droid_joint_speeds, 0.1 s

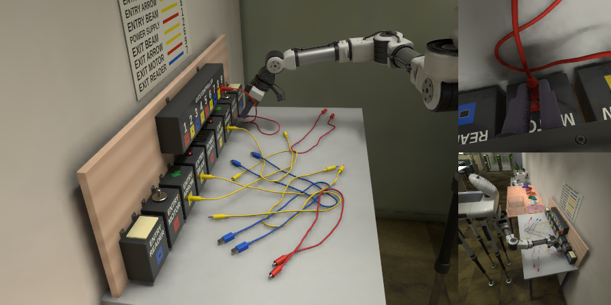R joints 78 93 -97 86 88 -52 10, 826 -327 55, 52 0 -85, -1 100 0, 12. Torso joints 638. Base. Camera 516 1052 643, 24 -85 -47, -97 -23 -8

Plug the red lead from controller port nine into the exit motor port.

[-0.06, 0.02, 0.00, -0.06, 0.00, -0.04, 0.00, 1.00, 0.000, 0.000, 0.000, 0.00]
